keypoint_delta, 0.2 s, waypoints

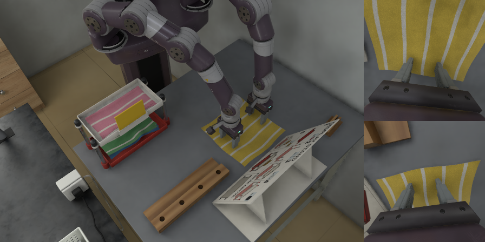R 108 1100 721, 0 100 0, -64 0 77, 56. L 236 1101 833, 0 100 0, -65 -1 76, 56. Base. Camera 1122, -6 80 60, 100 8 0

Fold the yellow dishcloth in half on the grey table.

R499508500502501500502501500 L500508500501500500501500500 B500500500
